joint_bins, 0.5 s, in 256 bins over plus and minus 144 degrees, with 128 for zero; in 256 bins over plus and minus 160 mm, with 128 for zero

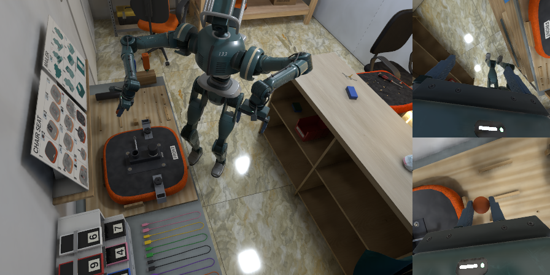R joints 85 54 -96 97 57 -83 96, 543 -353 157, 32 -36 -87, -75 -66 0, 34. L joints -29 129 36 90 124 -91 22, 449 366 385, 0 0 -100, 0 -100 0, 110. Torso joints 451. Base. Camera 1273 504 1277, -57 -24 -78, -47 88 7

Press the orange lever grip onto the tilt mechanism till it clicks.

128 110 130 113 131 125 128 3 128 128 128 128 128 128 128 255 128 128 128 128
